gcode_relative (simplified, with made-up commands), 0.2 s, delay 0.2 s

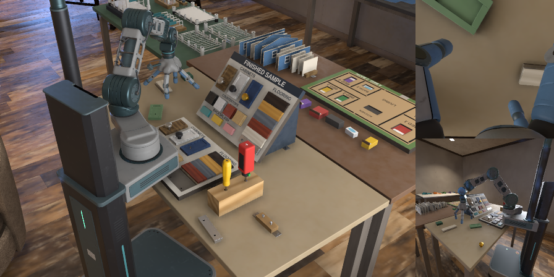R 517 310 75, 1 -3 -100, 87 50 -1, 126, tips 0 -73 158, 124 0 139, 0 73 157, -124 0 138. Base. Camera -785 -1090 1137, 60 55 -58, 66 -75 -1

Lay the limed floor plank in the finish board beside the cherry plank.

G91 G1 X21.5 Y44.7 Z-9.2 A-0.1 B0.0 C12.8 S126.9
